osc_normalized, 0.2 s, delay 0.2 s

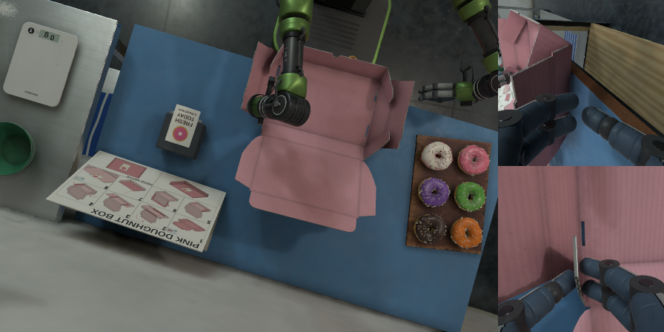R 580 -167 93, -10 5 -99, -8 99 6, 2, tips 0 -11 145, 12 7 147, -12 8 147. L 392 284 54, 23 -82 -52, -2 53 -85, 3, tips 0 9 142, 12 -11 144, -12 -11 144. Base. Camera 793 -157 1377, -3 -1 -100, -28 96 0

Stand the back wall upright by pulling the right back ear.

[-0.073, 0.019, -0.026, -0.039, -0.210, -0.053, 1.00, 0.000, 0.103, -0.072, 0.000, -0.089, -0.054, 0.000, -0.081, -0.051, 0.000, 0.000, 0.000, 0.000, 0.000, 0.000, 0.69, 0.000, 0.000, 0.000, 0.000, 0.000, 0.000, 0.000, 0.000, 0.000, 0.000, 0.000, 0.000]
